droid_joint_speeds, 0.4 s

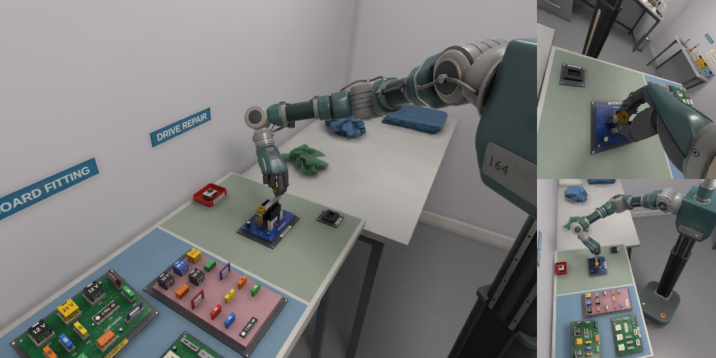R joints -7 64 3 67 97 -98 -125, 309 -512 114, 0 0 -100, -20 98 0, 17, tips 15 29 124, 25 62 126, 6 61 125, -10 43 56, -22 42 50. Torso joints 889. Base. Camera 542 304 681, -21 -82 -53, -97 24 1

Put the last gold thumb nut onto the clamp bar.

[-0.01, -0.01, 0.00, 0.00, -0.02, 0.03, -0.01, 0.97, 0.000, 0.000, 0.000, 0.000, 0.000, 0.000, 0.000, 0.000, 0.000, 0.000, 0.000, 0.000, 0.000, 0.000, 0.000, 0.000, 0.000, 0.000, 0.000]
